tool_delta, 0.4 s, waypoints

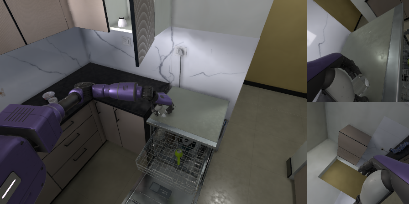R -26 507 35, 20 -18 96, 98 -2 -20, 168, tips 26 -19 216, 37 182 218, 7 183 219, -22 184 213, -49 181 180. L 56 1071 1114, -9 97 21, -92 -1 -39, 81, tips 26 -28 218, 43 -136 220, 11 -136 219, -17 -70 115, -38 -68 104. Camera 1949, -2 65 76, 100 2 0

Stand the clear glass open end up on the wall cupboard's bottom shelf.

R500500500500500500500t500500500 L482501502501551497499t500501500i499501500r500500500l501500500
